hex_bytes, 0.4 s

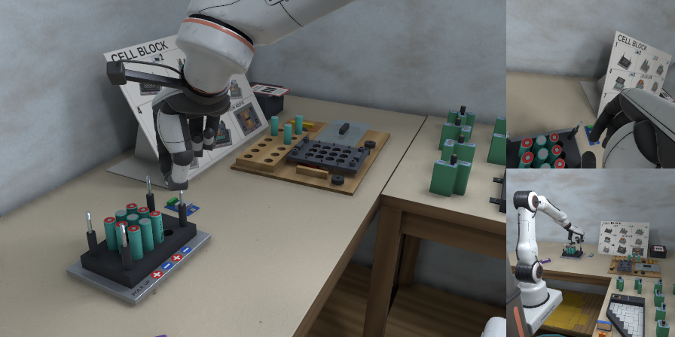R -130 347 665, -12 99 -1, -31 -3 95, 7, tips 24 46 154, 25 87 157, 9 61 104, -14 58 92, -30 55 83. Base. Camera 469, 0 44 90, 100 0 0

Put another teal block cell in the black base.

48DB2F7BF82B803743F368008008008008008008008008008017F38067FD80880E800800800
